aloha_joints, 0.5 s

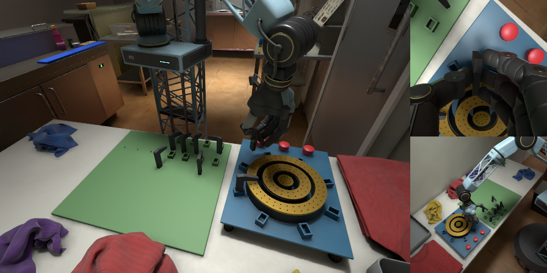R joints -45 51 27 84 -19 60 -61, 383 650 167, -14 -12 -98, -73 68 2, 5, tips 0 -18 176, 30 12 178, 0 11 177, -30 9 178. Torso joints 574. Camera 889 744 533, -70 -39 -60, -47 88 -3
[-0.786, 0.896, 0.474, 1.460, -0.333, 1.050, -1.073, 0.03, 0.000, -0.018, 0.176, 0.030, 0.012, 0.178, 0.000, 0.011, 0.177, -0.030, 0.009, 0.178, 0.574]

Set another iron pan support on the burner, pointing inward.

[-0.851, 0.938, 0.436, 1.382, -0.271, 1.028, -0.861, 0.00, 0.000, -0.003, 0.170, 0.030, 0.002, 0.175, 0.000, 0.004, 0.174, -0.030, 0.001, 0.175, 0.574]
